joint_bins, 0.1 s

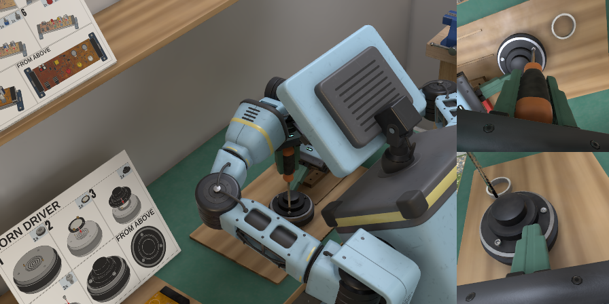R joints 106 54 -80 110 121 -46 -53, 488 -89 68, -1 84 -54, 100 1 1, 0. L joints 134 9 -74 93 -77 107 -123, 443 -12 208, -1 0 -100, 51 86 0, 29. Torso joints 313. Base. Camera -457 1145 1360, 55 -58 -60, -76 -64 -7

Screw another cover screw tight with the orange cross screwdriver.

128 128 128 128 128 128 128 0 130 129 125 128 130 125 173 0 128 128 128 128
